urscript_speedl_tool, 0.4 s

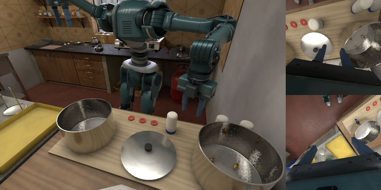R -396 67 791, 0 100 0, 74 0 -67, 110. L 168 321 403, 1 100 1, 74 0 -67, 44. Base. Camera 542, -1 53 85, 100 2 0

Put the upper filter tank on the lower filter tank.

speedl(in_tool([0.000, 0.000, 0.000, 0.00, 0.00, 0.00]), a=5) # right
rq_move(0) # right
speedl(in_tool([0.012, 0.112, 0.066, 0.00, 0.01, 0.00]), a=5) # left
rq_move(154) # left
set_base([0.000, 0.000, 0.000])
